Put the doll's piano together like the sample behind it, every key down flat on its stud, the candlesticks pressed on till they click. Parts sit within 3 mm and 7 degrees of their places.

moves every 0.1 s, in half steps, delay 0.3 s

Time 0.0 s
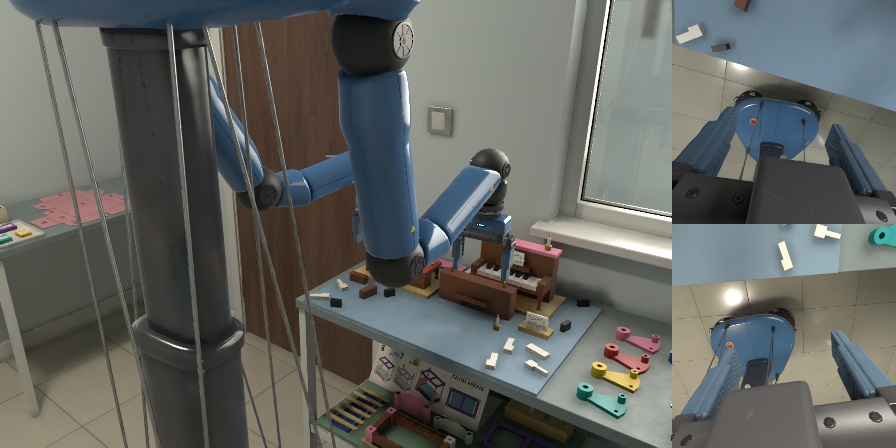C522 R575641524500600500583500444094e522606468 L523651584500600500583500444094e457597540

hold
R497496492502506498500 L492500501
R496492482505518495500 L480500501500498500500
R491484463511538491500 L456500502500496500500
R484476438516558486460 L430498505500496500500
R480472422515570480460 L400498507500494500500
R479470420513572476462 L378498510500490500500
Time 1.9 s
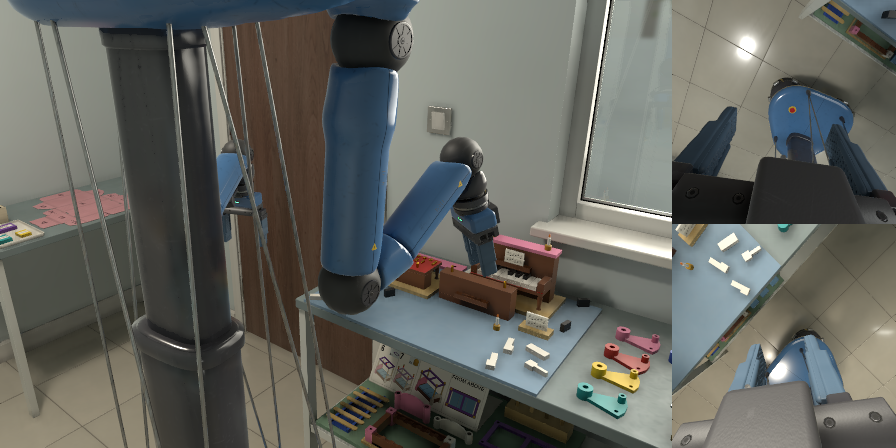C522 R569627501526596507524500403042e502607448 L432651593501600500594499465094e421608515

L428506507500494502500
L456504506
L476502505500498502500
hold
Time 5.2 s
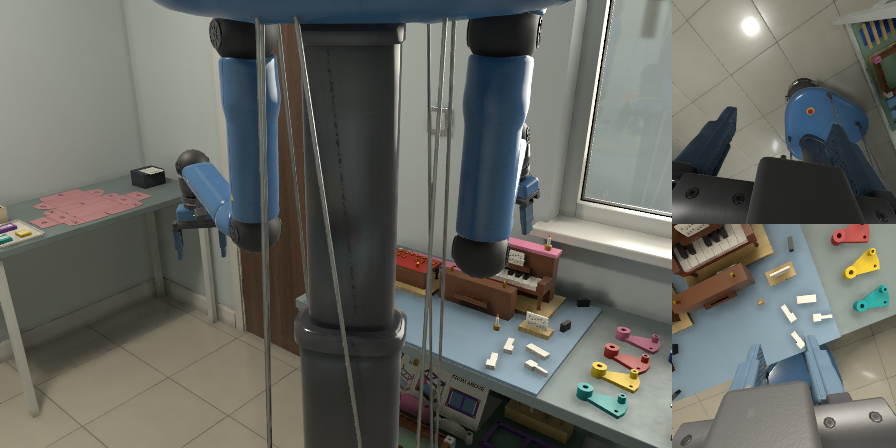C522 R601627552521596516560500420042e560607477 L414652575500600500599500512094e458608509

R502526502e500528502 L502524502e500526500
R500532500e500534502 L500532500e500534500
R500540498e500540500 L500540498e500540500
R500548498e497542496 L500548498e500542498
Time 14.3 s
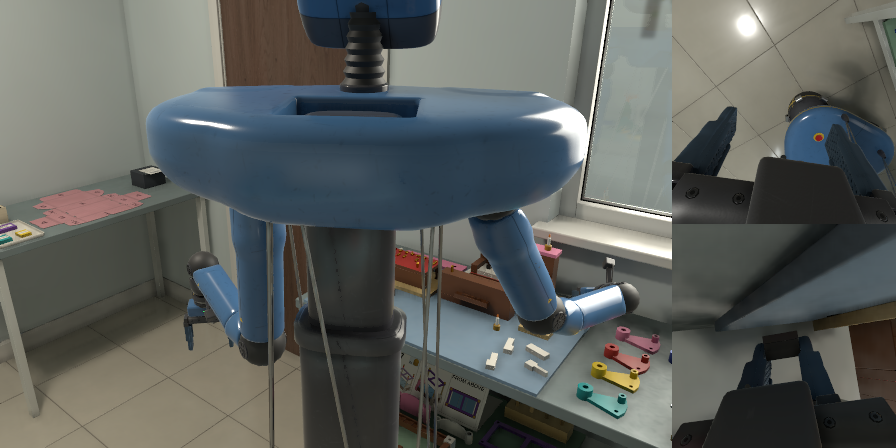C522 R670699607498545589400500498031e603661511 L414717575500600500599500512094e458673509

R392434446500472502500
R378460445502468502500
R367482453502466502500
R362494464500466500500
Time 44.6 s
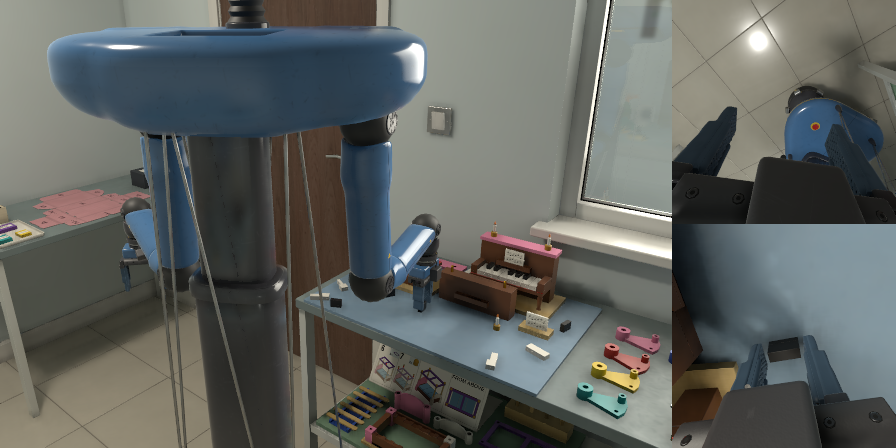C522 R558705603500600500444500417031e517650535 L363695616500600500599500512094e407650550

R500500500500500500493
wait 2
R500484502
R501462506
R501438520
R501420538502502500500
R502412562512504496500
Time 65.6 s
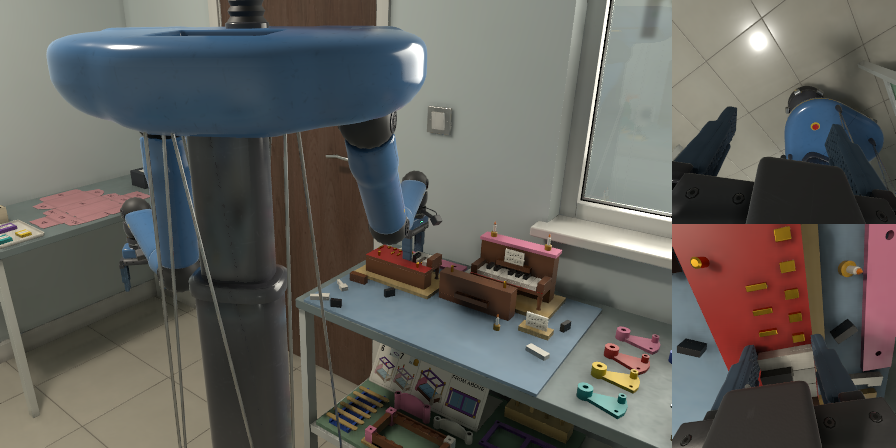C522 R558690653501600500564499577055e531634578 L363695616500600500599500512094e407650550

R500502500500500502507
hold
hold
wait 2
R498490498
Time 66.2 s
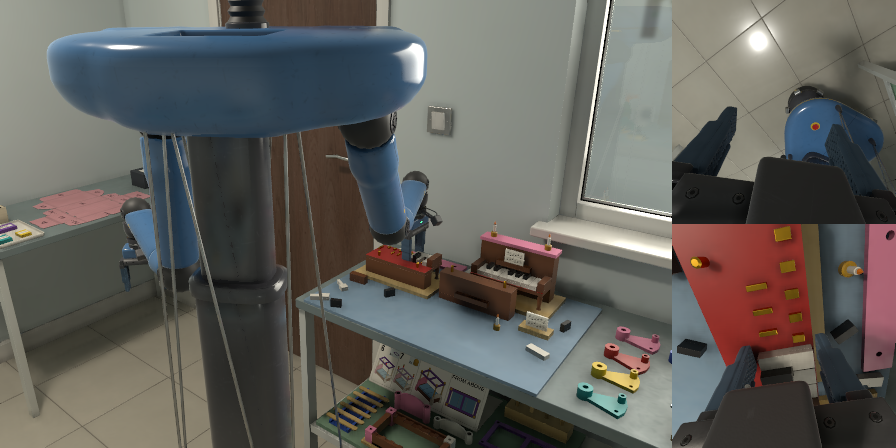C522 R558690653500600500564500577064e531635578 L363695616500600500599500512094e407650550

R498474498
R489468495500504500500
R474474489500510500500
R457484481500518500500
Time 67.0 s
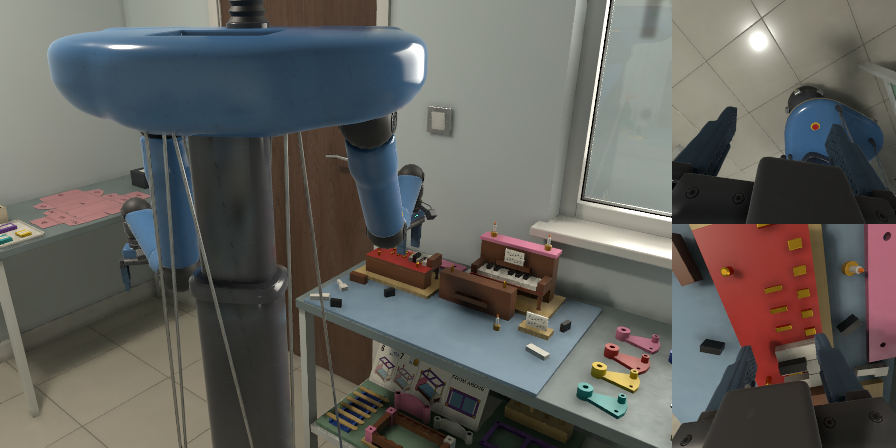C522 R550684650500600501572500570062e526638573 L363695616500600500599500512094e407650550

R382520449500546500500
R380526449500548502500
R380530449500548502500
R385532453500546502500
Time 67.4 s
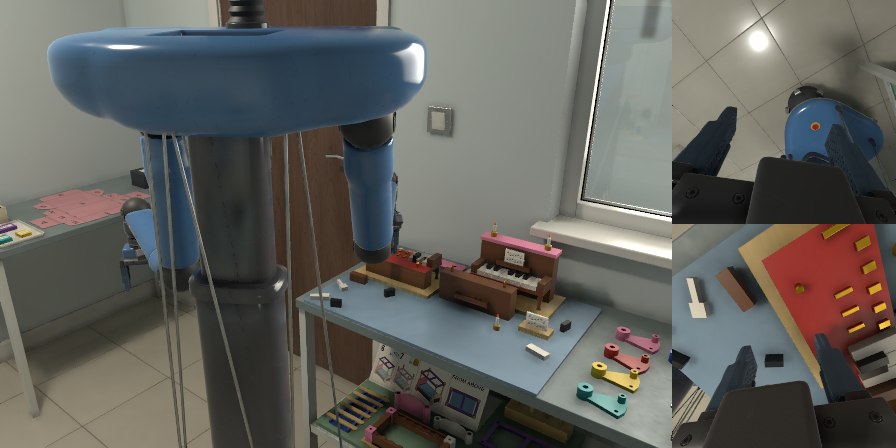C522 R527686641501600500589499545062e517644561 L363695616500600500599500512094e407650550

R393532456498542502500
R408530462498536502500
R425530469500530502500
R447532477500522500500
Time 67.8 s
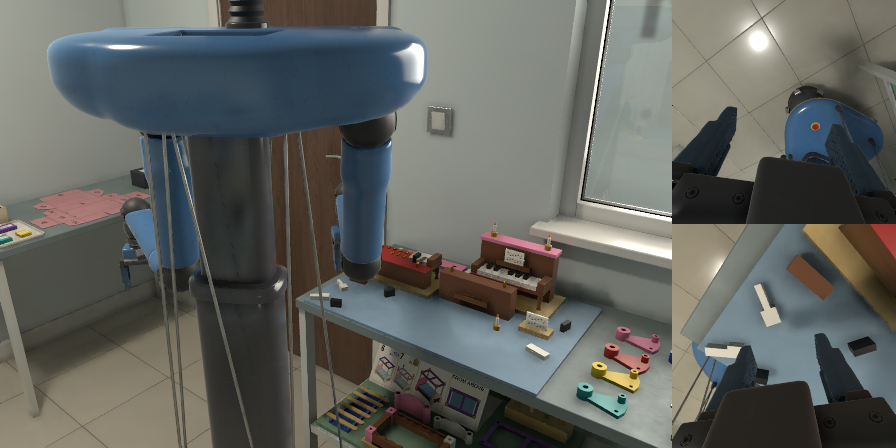C522 R502692630501600500599499511062e511648551 L363695616500600500599500512094e407650550

R468530486500514500500
R483526494
R494518499500502502500
R498510500
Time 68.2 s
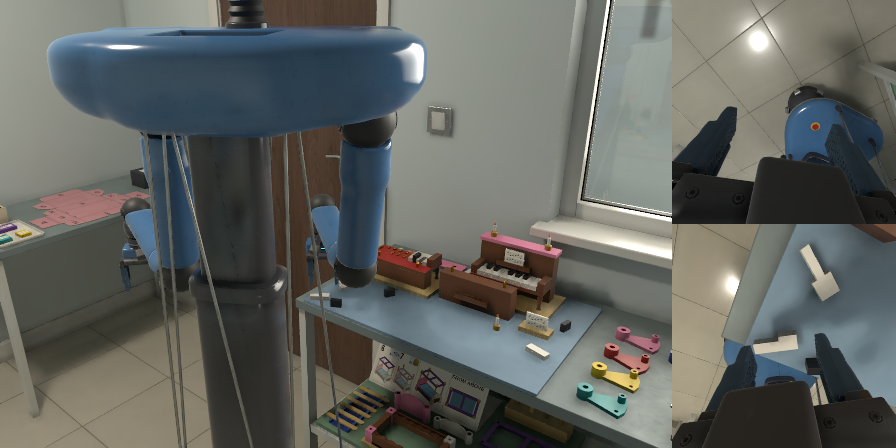C522 R487699624501600500600499491062e508648547 L363695616500600500599500512094e407650550

hold
hold
hold
R500504500
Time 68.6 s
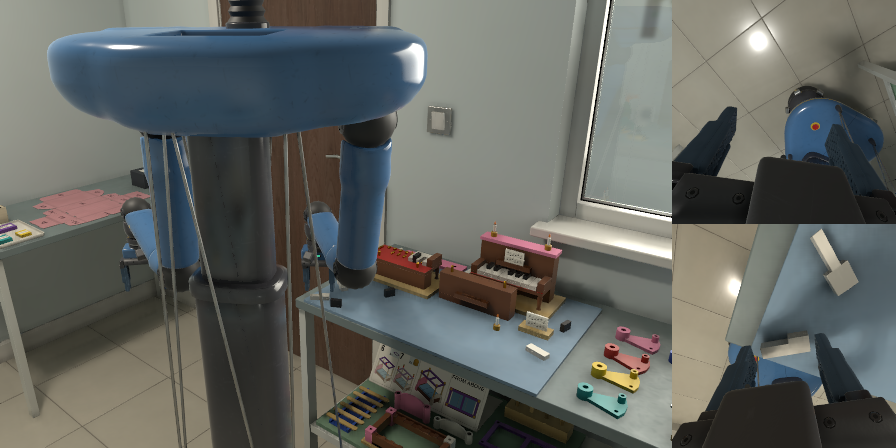C522 R486703624500600500599500489062e508648547 L363695616500600500599500512094e407650550

R500510500
R500518500
R500524500
R500520500
R500512500
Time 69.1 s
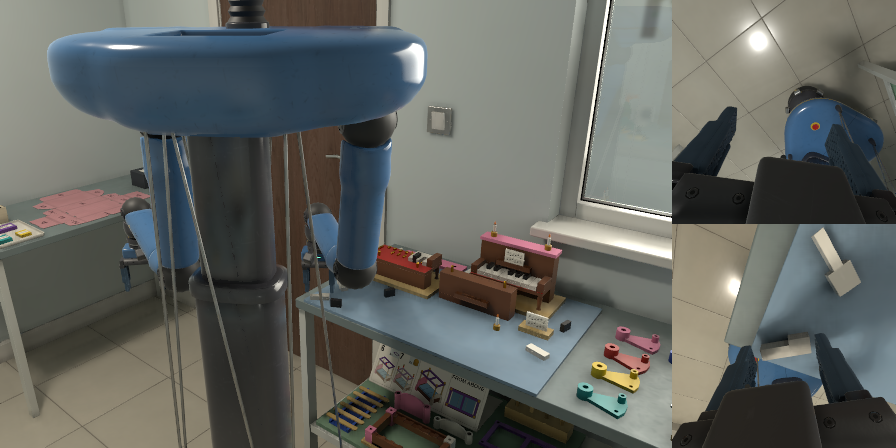C522 R486705624500600500599500489062e508648547 L363695616500600500599500512094e407650550

hold
hold
R500500500500500500486
hold
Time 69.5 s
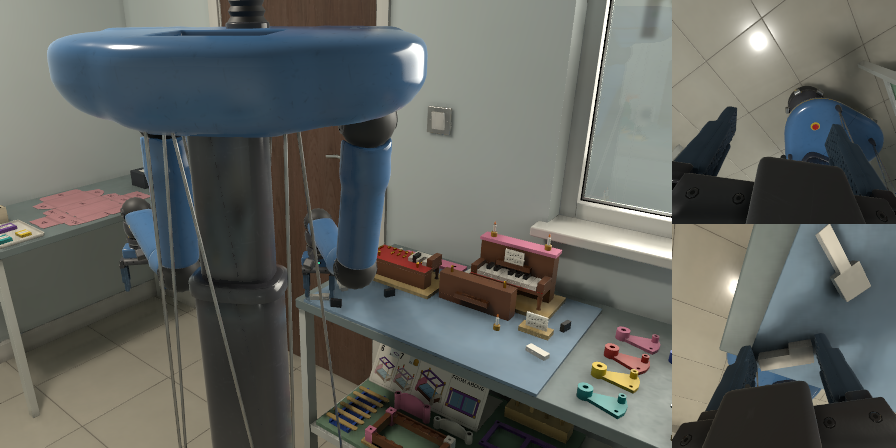C522 R486708624500600500599500489062e509648547 L363695616500600500599500512094e407650550

hold
hold
R500500500
hold
R500500500500500500492
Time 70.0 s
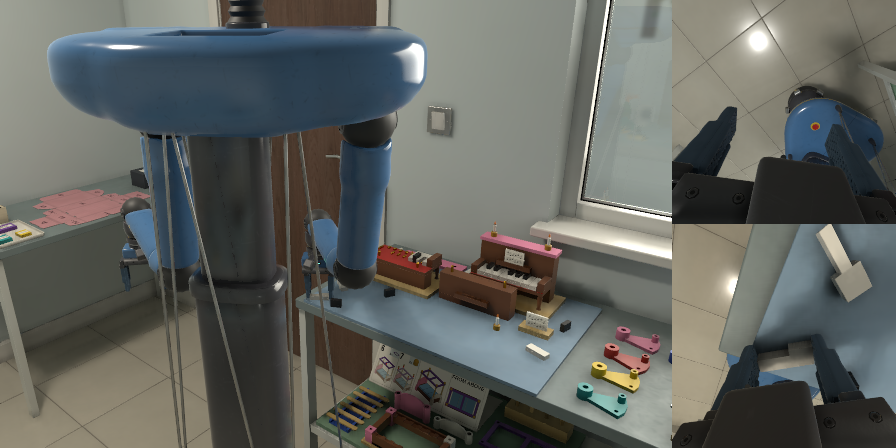C522 R486708624500600500599500489055e509648547 L363695616500600500599500512094e407650550

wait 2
R509490505500496500500
R521478509500492500500
R539464517500484500500
R556452527500476500500
R575444536500468500500
R595444544500462498500
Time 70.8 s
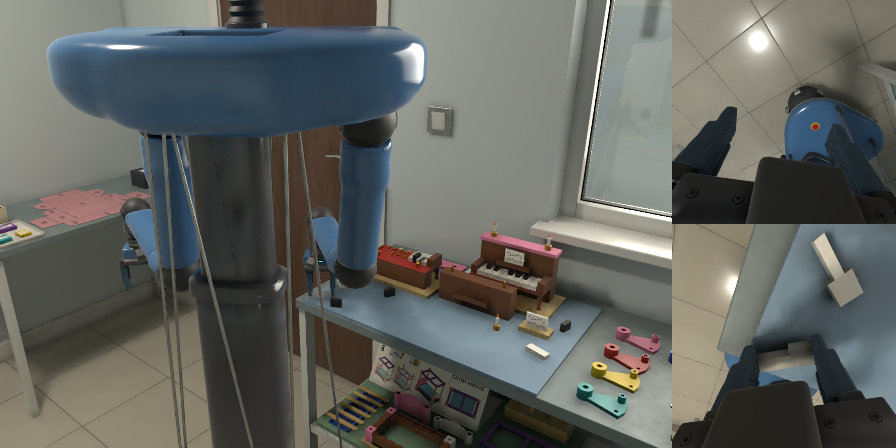C522 R489705625500600500600500494055e509648548 L363695616500600500599500512094e407650550

R608444550500458498500
R614446556500454498500
R618452557500452498500
R618460555500452498500
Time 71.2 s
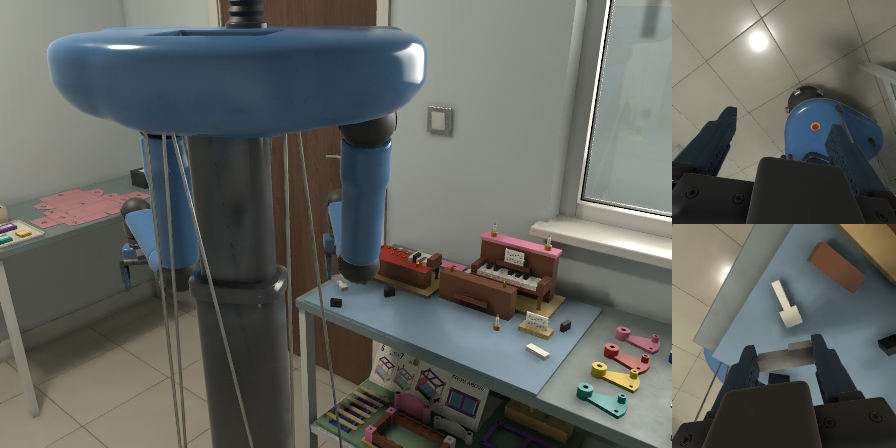C522 R507693633500600500598500519055e513646556 L363695616500600500599500512094e407650550

R614474554500452500500
R606490551500456500500
R590502543502462498500
R573508535502470498500
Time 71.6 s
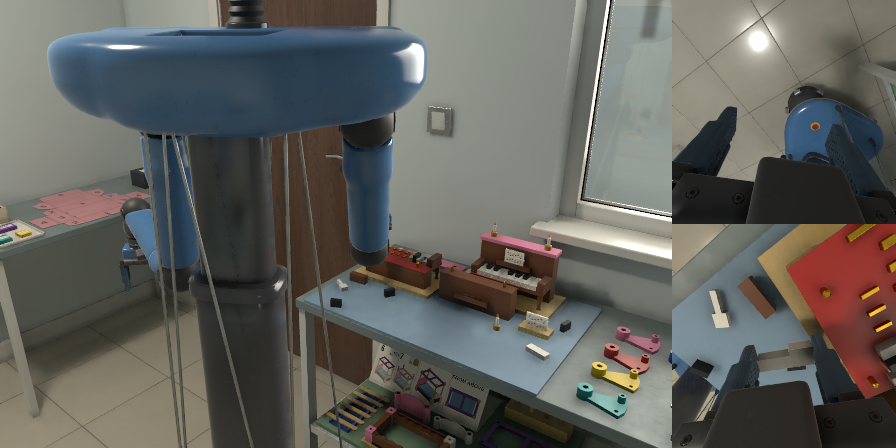C522 R533683646500600500585500553055e521640570 L363695616500600500599500512094e407650550

R552510525502478498500
R532510516500486500500
R515510508500492500500
R504508503
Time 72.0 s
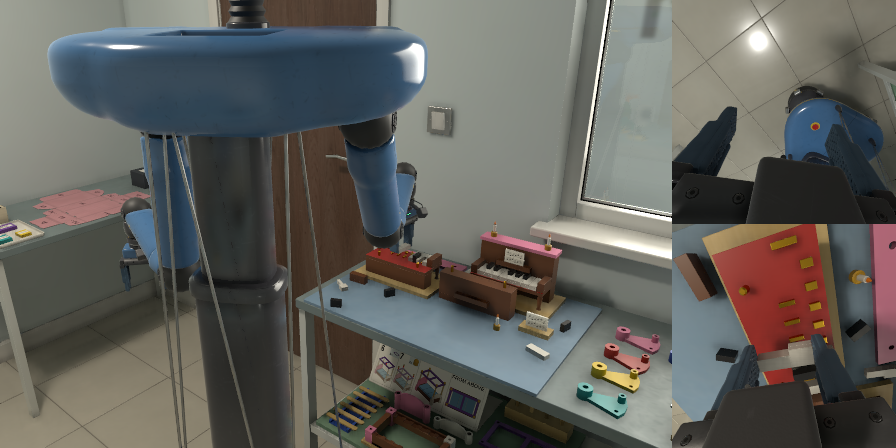C522 R552684654500600500568500573055e529634579 L363695616500600500599500512094e407650550

R500506500
R498504498
hold
R500500500
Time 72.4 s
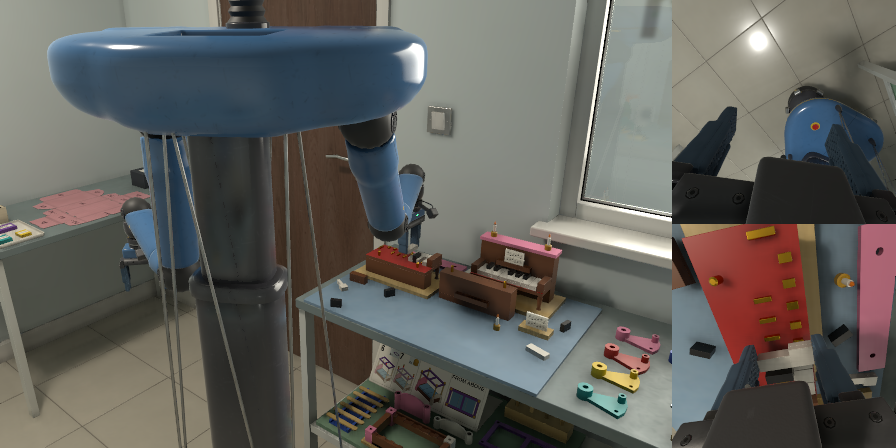C522 R555686656500600500564500577055e530633580 L363695616500600500599500512094e407650550

hold
R500500500
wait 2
R498502500
R498504500
R500508500
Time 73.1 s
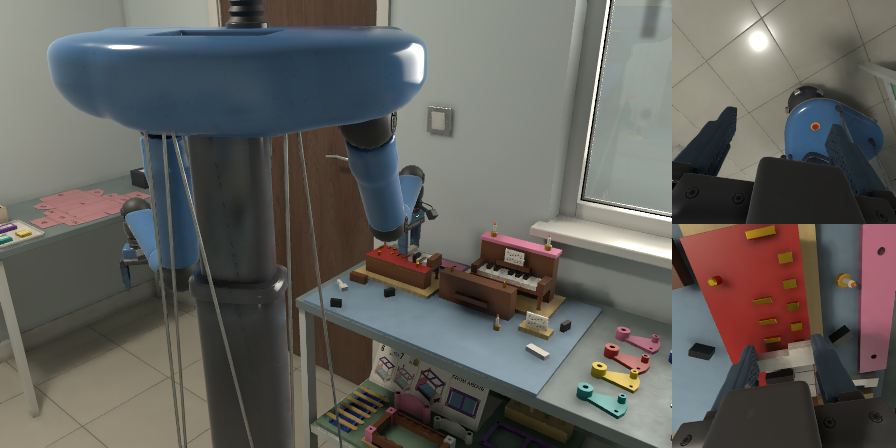C522 R555686656500600500564500577055e530633580 L363695616500600500599500512094e407650550

R502512500
R502512500
R500512500
R500510500
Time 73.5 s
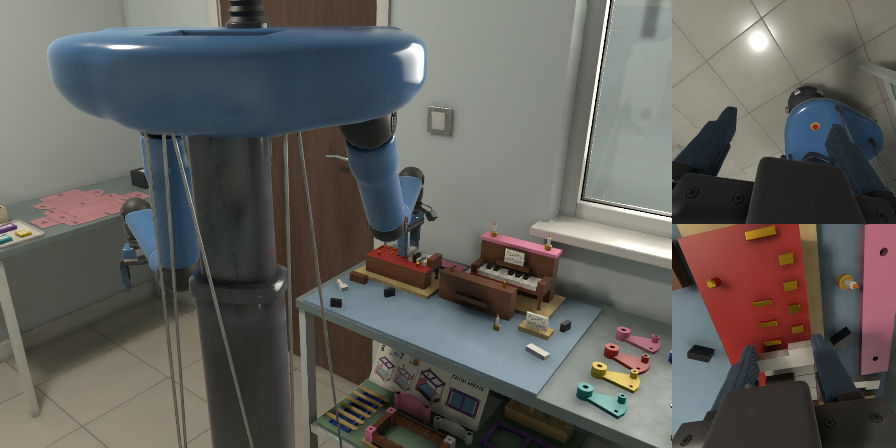C522 R554688656500600500564500577055e530633580 L363695616500600500599500512094e407650550

R500508498
hold
R500502500
hold
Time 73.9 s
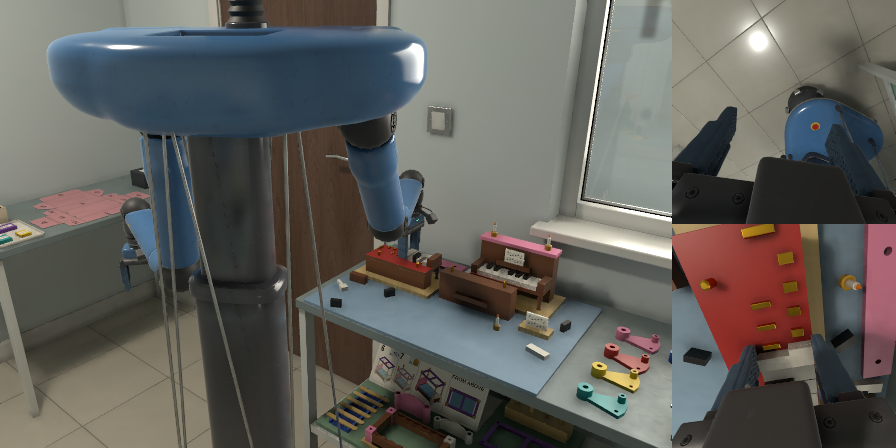C522 R555691656500600500564500577055e530633580 L363695615500600500599500512094e407650550

hold
R500500500500500500510
R500500500500500500507
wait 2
R500498500
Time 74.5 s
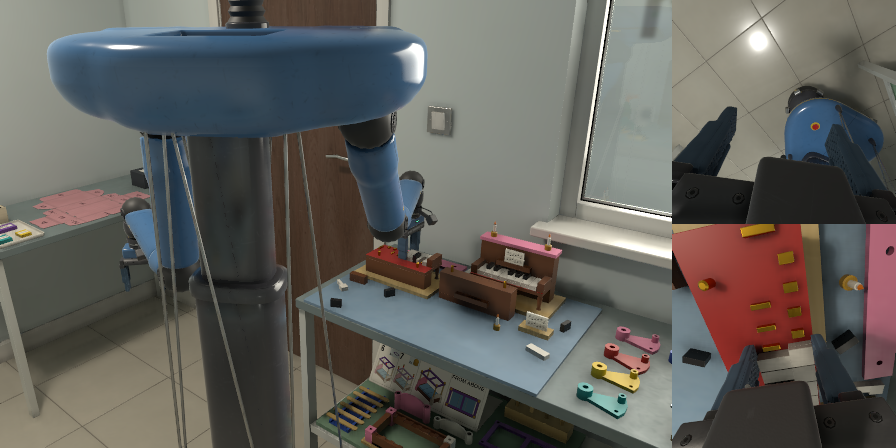C522 R555691656500600500564500577055e530633580 L363695616500600500599500512094e407650550

R498484498
R496468497500502500500
R484468488500508500500
R471478476500516500500
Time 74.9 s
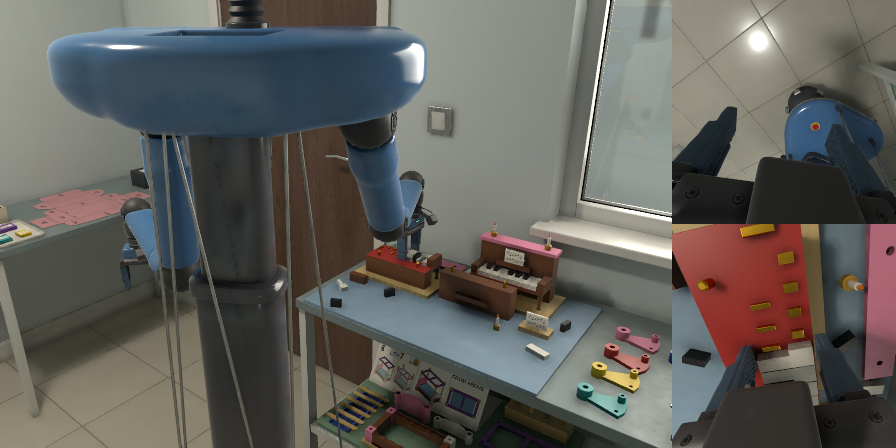C522 R555690656500600500564500577062e530634580 L363695616500600500599500512094e407650550

R455490462500526500500
R441498449500536500478
R421500438502544500500
R408500427504552499500
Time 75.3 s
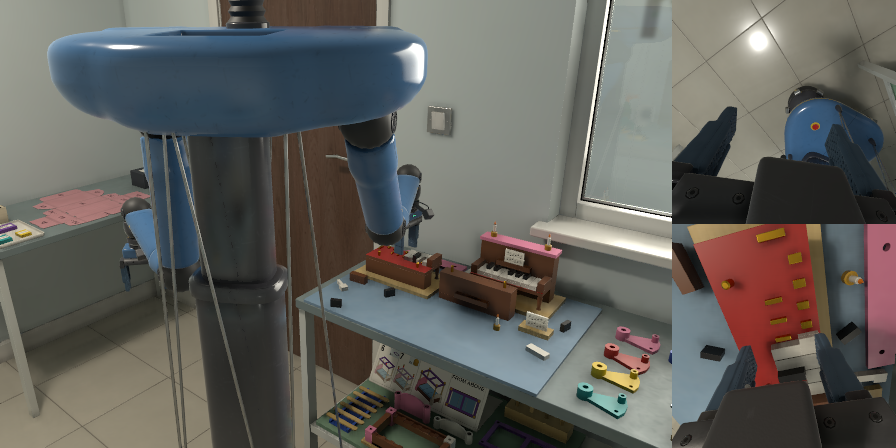C522 R548685651500600500573500568062e527637574 L363695616500600500599500512094e407650550

R403506422504556501500
R401514420504556503500
R400522418501556504500
R403528420497556504500
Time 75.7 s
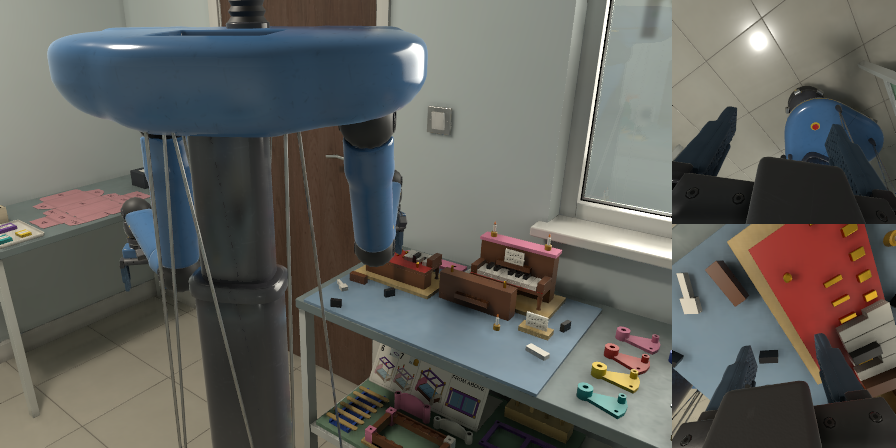C522 R532685638501600503591498541049e518646557 L363695616500600500599500512094e407650550

R412530427494552503500
R423530437494544503500
R439530452496534503500
R457530465498524500500
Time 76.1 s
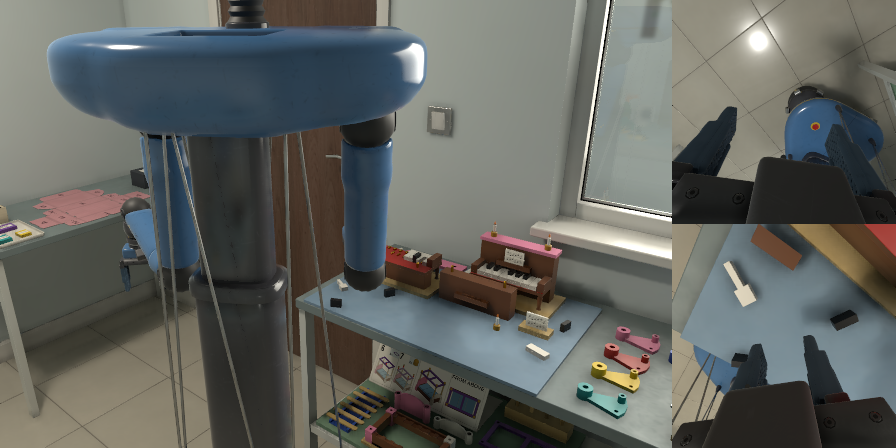C522 R510689620501600503600499500040e513650540 L363695616500600500599500512094e407650550

R475530479498514500500
R487528492498506502500
R496522497
R500514500
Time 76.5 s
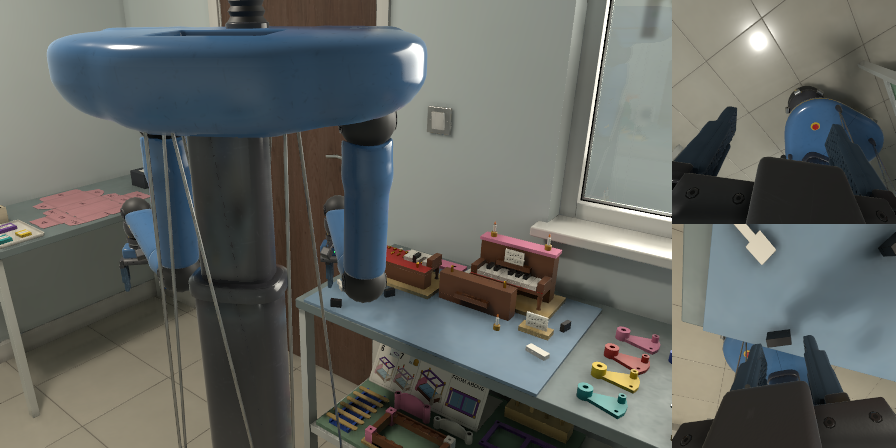C522 R498696611501600500597499477040e513650533 L363695616500600500599500512094e407650550

R500506500500500500500
hold
hold
hold
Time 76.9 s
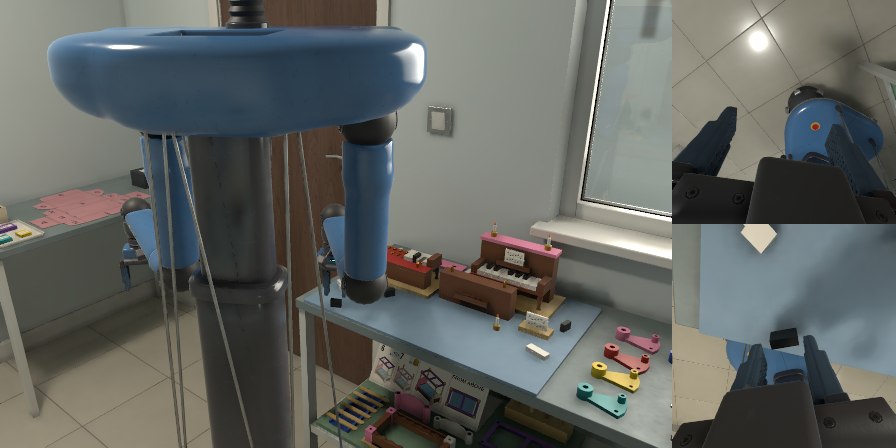C522 R497700610500600500597500475040e513650533 L363695616500600500599500512094e407650550

R500504500
R500510500
R500518500
R500520500
R502518500
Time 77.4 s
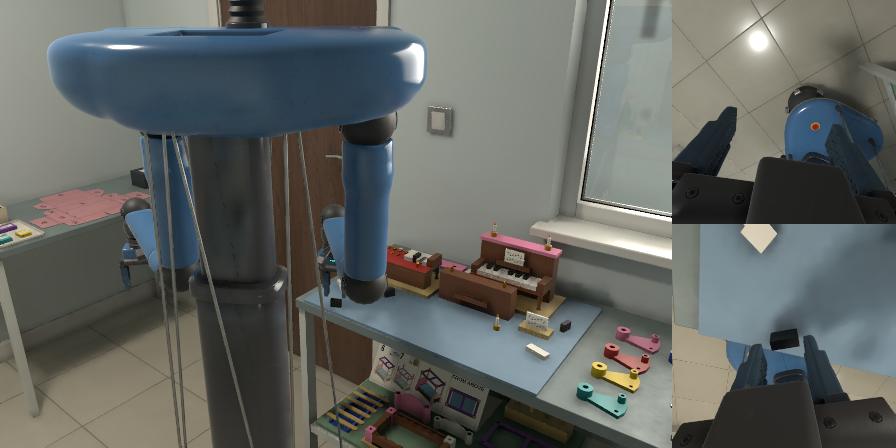C522 R497701610500600500597500475040e513650532 L363695616500600500599500512094e407650550

R500512500
hold
R500500500
R500500500500500500484
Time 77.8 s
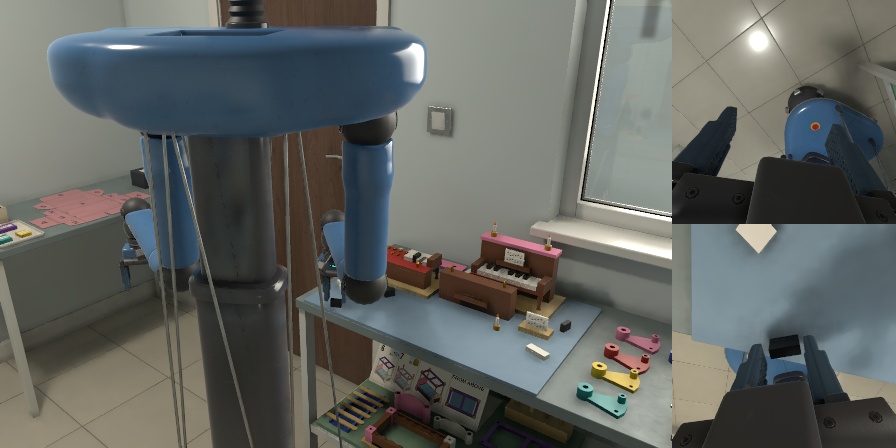C522 R497705610500600500597500475040e513650532 L363695616500600500599500512094e407650550

hold
R500500500
hold
hold
hold
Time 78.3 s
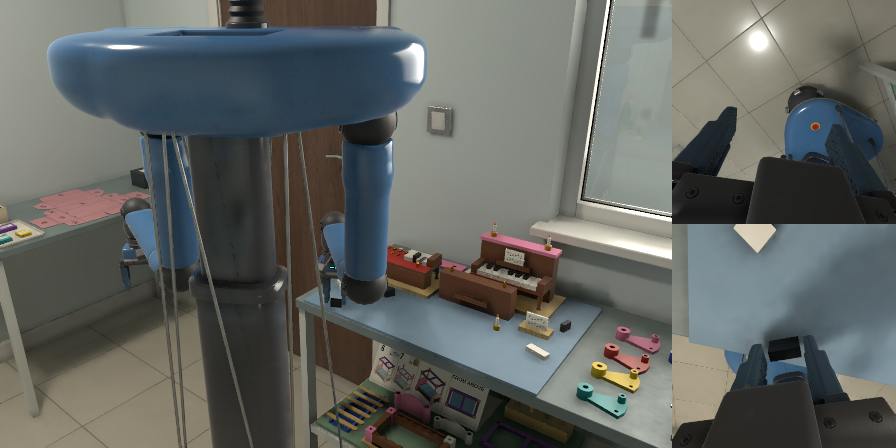C522 R497705610500600500597500475032e513650532 L363695616500600500599500512094e407650550

R500500500500500500493
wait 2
R509482507500508500500
R520462515500520500500
R534440530502538500500
R550422544504556499500
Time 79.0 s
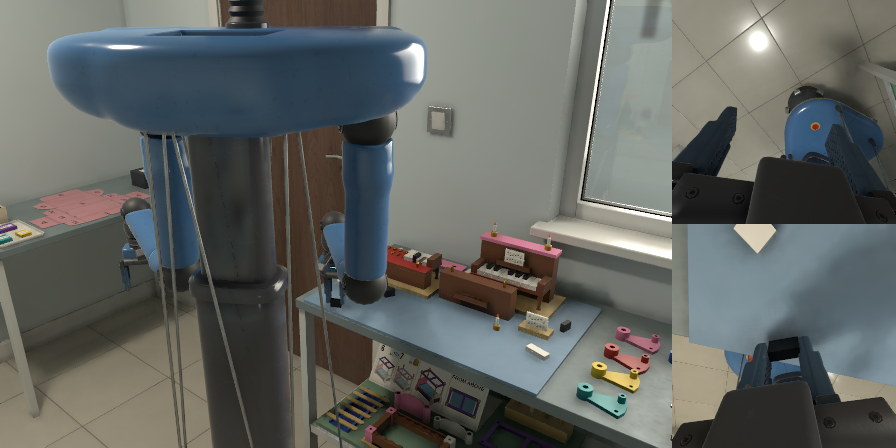C522 R498704611500600500596500473031e513650533 L363695616500600500599500512094e407650550

R568414560512574502500
R580418572521586505500
R585430576519590506500
R586448573513592506500
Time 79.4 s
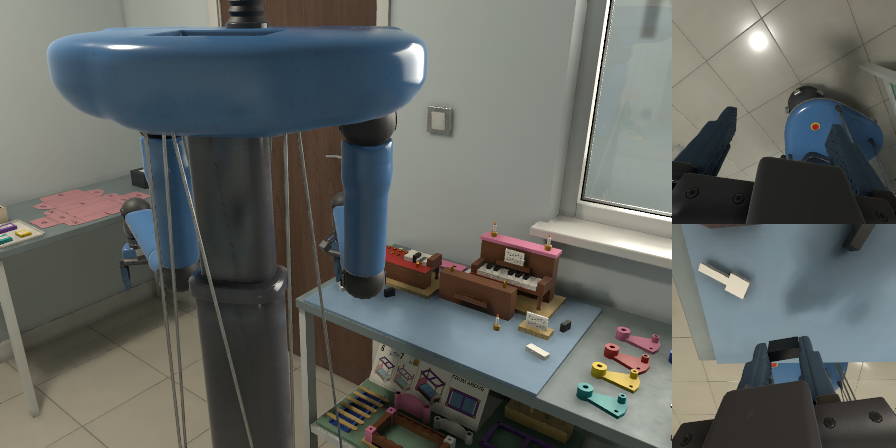C522 R509688620500600505577503437031e513650540 L363695616500600500599500512094e407650550

R588476571501592508500
R586502569489594509500
R584514568483594508500
R581516564483590506500
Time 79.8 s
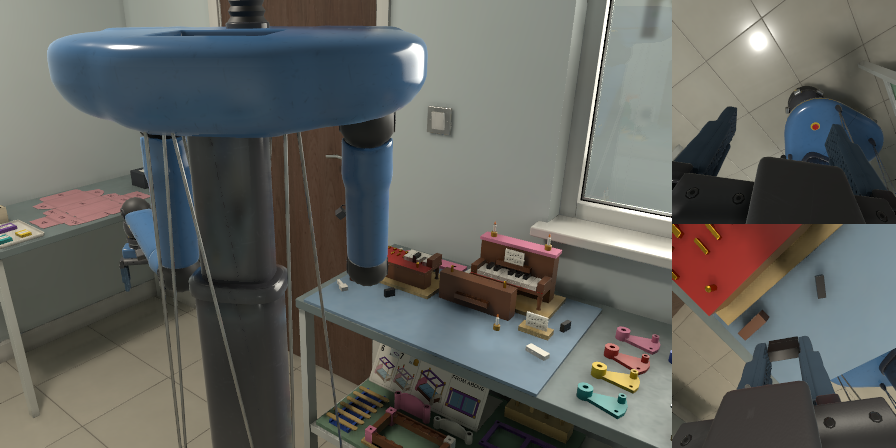C522 R528677636501599513518513402031e517647554 L363695615500600500599500512094e407650550

R570516553488576504500
R556516543496562501500
R536516530500542500500
R520514517500524500500
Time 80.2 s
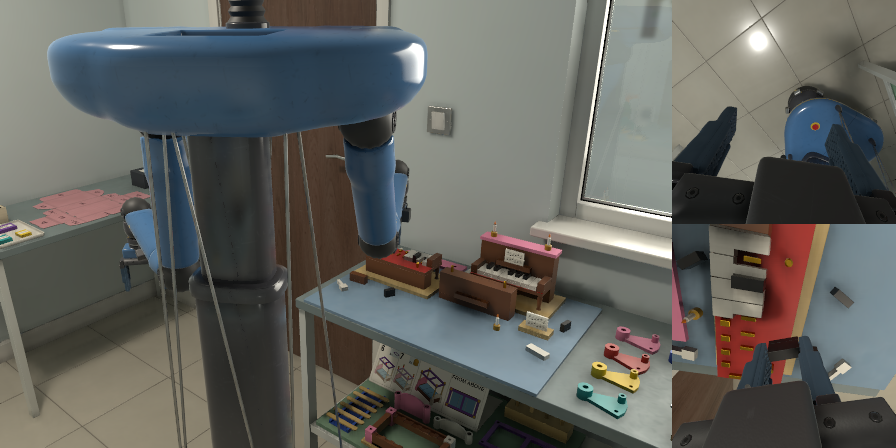C522 R546680650500600500454500411031e526638574 L363695616500600500599500512094e407650550

R507510507
R502506502
R500504500500500500500
hold
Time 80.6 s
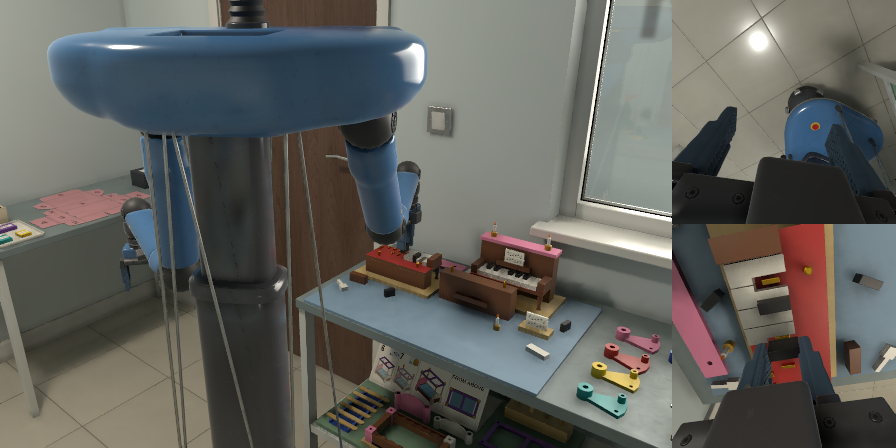C522 R551683654500600500436500424031e529634579 L363695616500600500599500512094e407650550

hold
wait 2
R496502501
R496504501
R498508500
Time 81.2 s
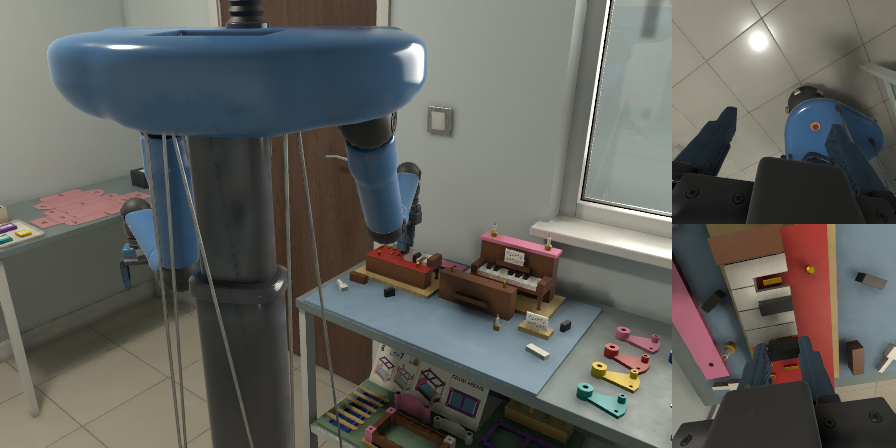C522 R551684654500600500435500424031e529634579 L363695616500600500599500512094e407650550

R500512500
R500512498
R502512498
R502510500
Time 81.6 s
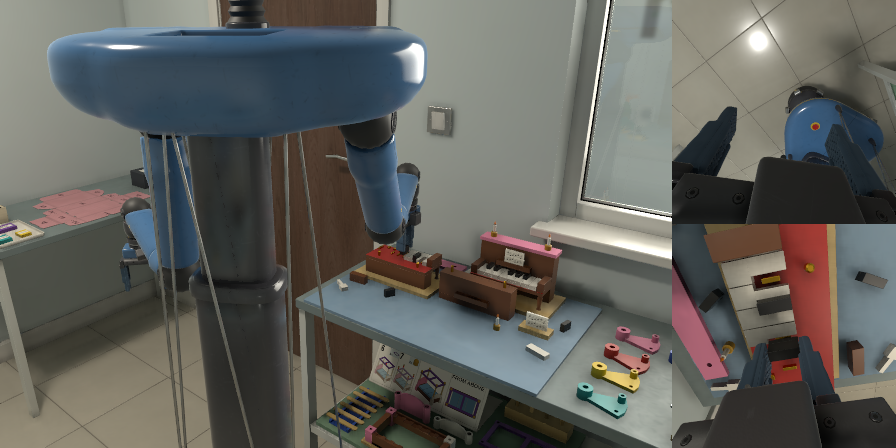C522 R551685655500600500435500424031e528634579 L363695616500600500599500512094e407650550

R500508500
R500504500
hold
hold
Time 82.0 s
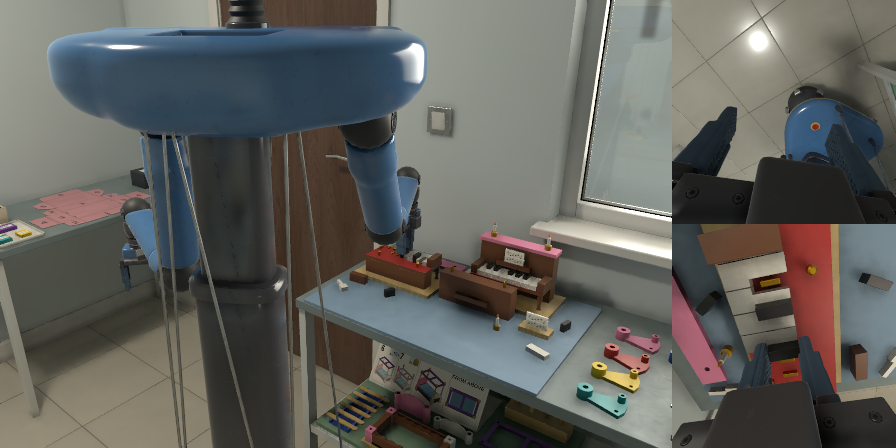C522 R551688654500600500436500424031e528635578 L363695616500600500599500512094e407650550

R500502500500500500510
R500502500500500500507
hold
hold
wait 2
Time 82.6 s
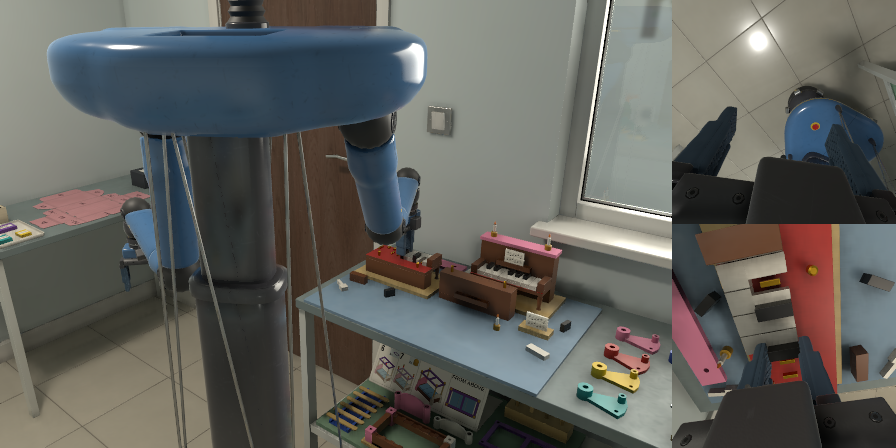C522 R551688654500600500436500424041e528635578 L363695616500600500599500512094e407650550

R498488498
R496474499500498500500
R481468494500488500500
R458474487500472500500
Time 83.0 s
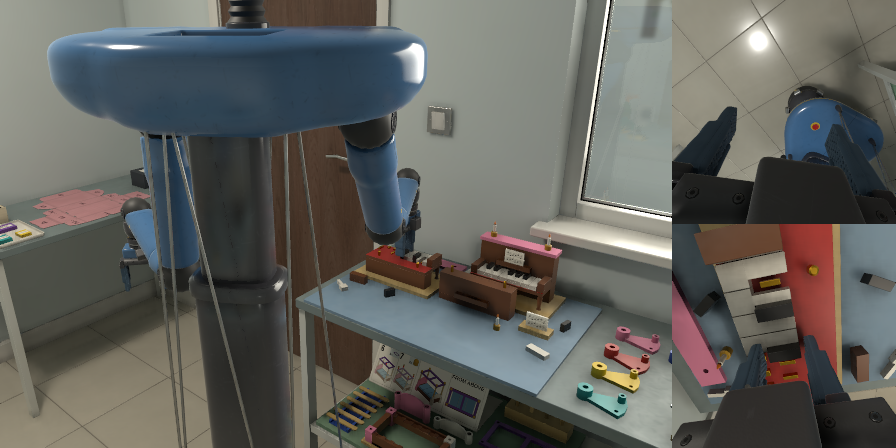C522 R551687654500600500436500424038e528635578 L363695616500600500599500512094e407650550

R426484477500452500500
R395494469500432500500
R376498464502420500526
R368500461506414499500
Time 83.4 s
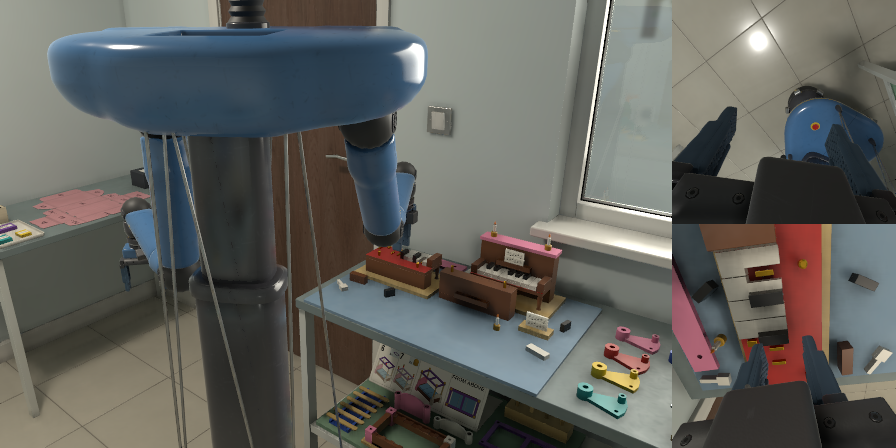C522 R545682653500600500448500415038e524637575 L363695616500600500599500512094e407650550

R378514464504420499500
R401534469496436501500
R433558479494456501500
R464582489496476501500
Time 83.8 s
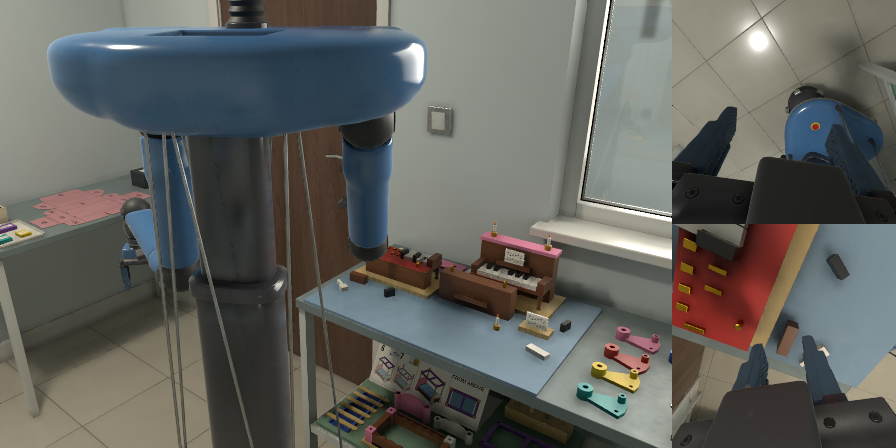C522 R514683644500600503513503401056e514643565 L363695616500600500599500512094e407650550

R485582496498490500500
R496560499
R500534500
hold
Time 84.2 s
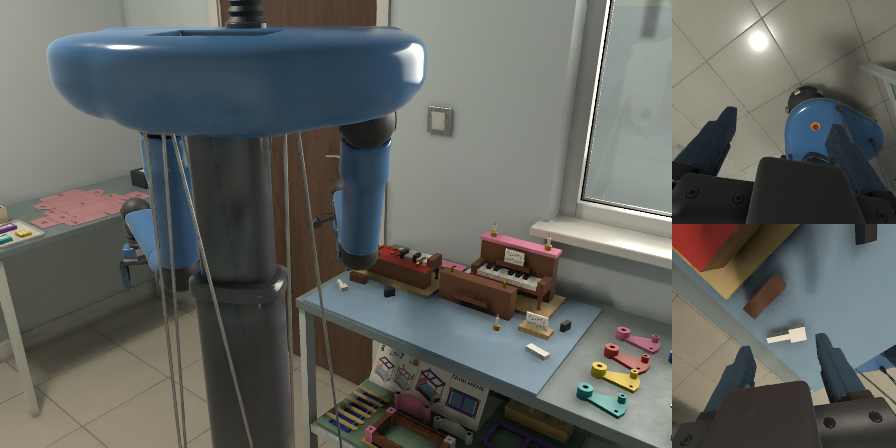C522 R505696641500600499534499406064e511644562 L363695616500600500599500512094e407650550

R500500500
hold
hold
R500504500
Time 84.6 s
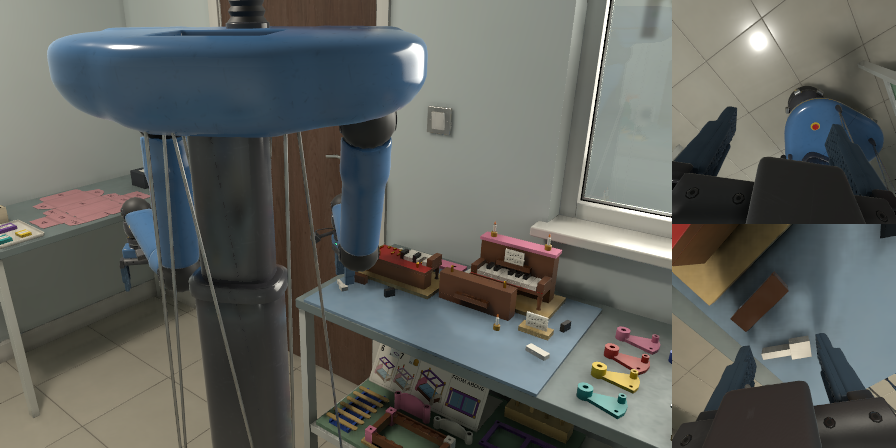C522 R504703641500600500535500406064e511644561 L363695616500600500599500512094e407650550

R500512500
R500518500
R502522500
R502520500
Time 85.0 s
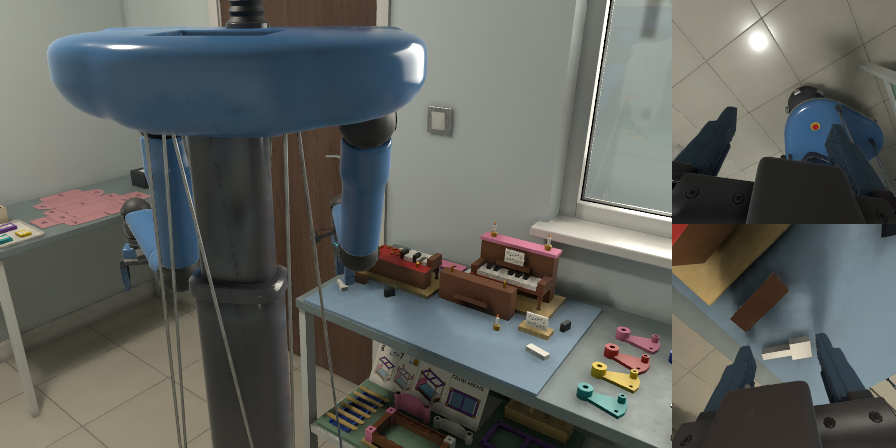C522 R504704641500600500535500406064e511644561 L363695616500600500599500512094e407650550

R500512498
hold
R500502500
R500500500500498500484
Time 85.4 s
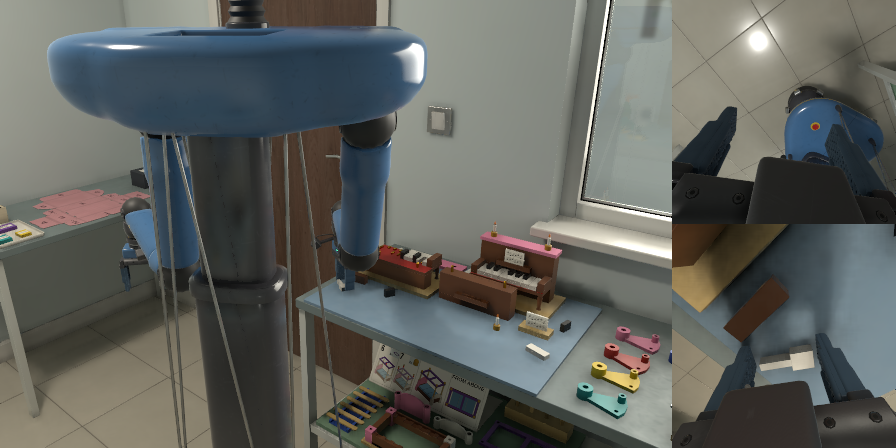C522 R505708641500600500535500406064e511644561 L363695616500600500599500512094e407650550

R500500500
hold
hold
hold
